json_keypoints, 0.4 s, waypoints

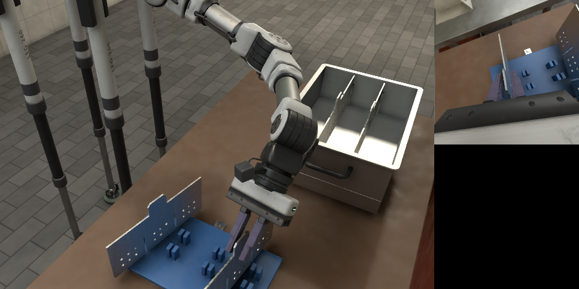R 597 -621 102, -26 -62 -74, -93 38 0, 18. Base. Camera 662 -1046 688, -19 75 -63, 97 25 1
{"arm": {"points": [627.5, -545.9, 191.1, 614.3, -628.0, 102.5, 579.2, -613.6, 102.5]}, "base": [0.0, 0.0, 0.000]}

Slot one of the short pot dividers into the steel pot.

{"arm": {"points": [627.5, -546.0, 197.1, 606.0, -624.6, 108.5, 587.5, -617.0, 108.5]}}
